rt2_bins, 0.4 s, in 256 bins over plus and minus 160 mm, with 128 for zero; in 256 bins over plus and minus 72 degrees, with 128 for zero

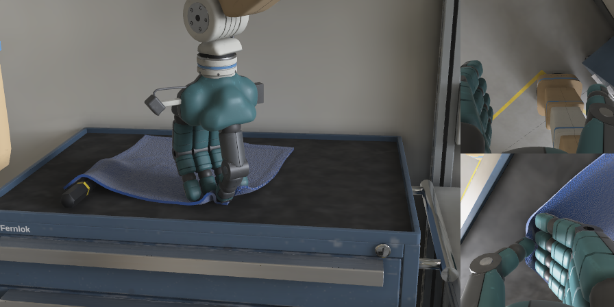R 235 -569 31, 5 -1 -100, 99 -13 5, 0, tips 0 -18 181, 43 8 184, 14 8 184, -14 8 184, -43 8 184. L 653 241 97, 0 0 -100, 0 -100 0, 156, tips 0 97 180, 43 -93 183, 14 -93 183, -14 -93 183, -43 -93 183. Camera -586 -41 407, 79 -53 -32, -57 -82 -3

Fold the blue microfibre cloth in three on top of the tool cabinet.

0 141 126 137 128 128 116 255 128 152 116 128 122 124 128 117 124 128 117 124 128 122 124 128 128 128 128 128 128 0 128 128 128 128 128 128 128 128 128 128 128 128 128 128 128
